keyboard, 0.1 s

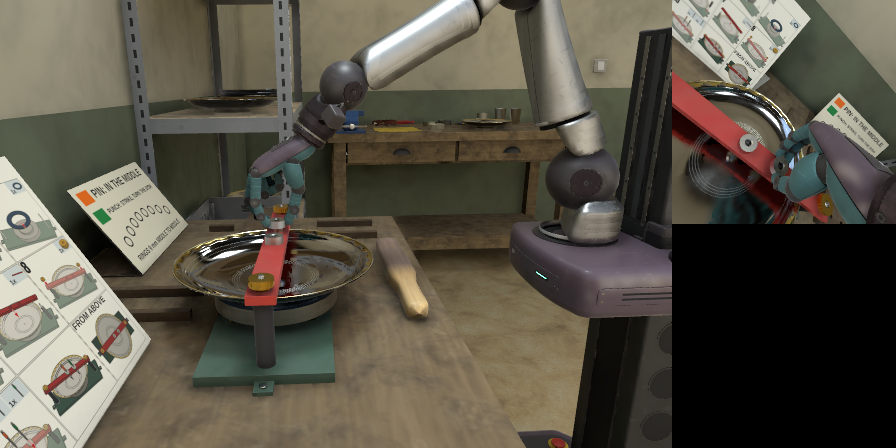R -100 210 767, -1 100 3, -99 0 -12, 20, tips 15 28 124, 23 63 125, 6 63 125, -10 43 56, -22 41 51. Base. Camera 1147, 0 28 96, 100 1 0

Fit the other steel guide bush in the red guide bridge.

> w1 x15
